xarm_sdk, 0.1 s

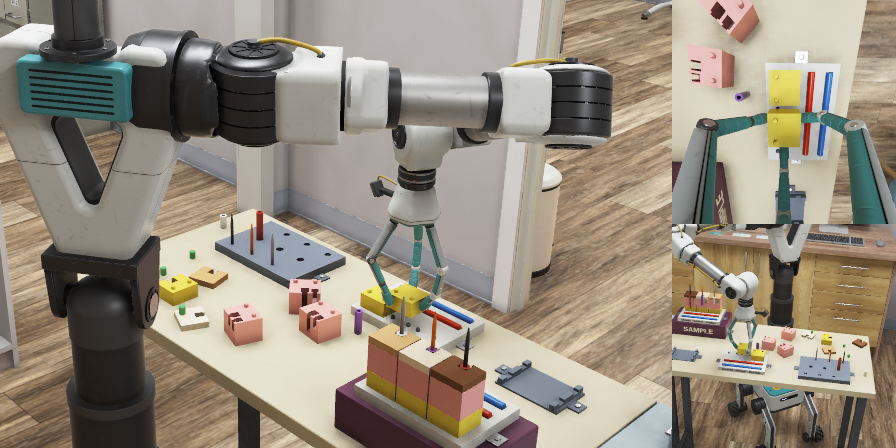R 365 -378 62, 0 0 -100, 44 -90 0, 50, tips 0 -31 199, 27 16 199, -26 15 199. Base. Camera -1150 -524 902, 89 16 -42, 19 -98 3
arm.set_servo_cartesian([364.8, -377.9, 61.6, -179.8, 0.0, 26.4])
arm.set_gripper_position(241)
arm.move_thumb(0.0, -31.3, 198.7)
arm.move_index(27.4, 16.2, 199.1)
arm.move_middle(-26.4, 15.4, 198.7)
base.move(0.0, 0.0, 0.0)

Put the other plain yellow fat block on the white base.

arm.set_servo_cartesian([365.1, -378.5, 50.7, -180.0, -0.1, 26.3])
arm.set_gripper_position(171)
arm.move_thumb(0.0, -15.4, 195.3)
arm.move_index(6.9, 0.9, 192.1)
arm.move_middle(-8.0, 4.3, 193.2)
base.move(0.1, 0.0, 0.0)
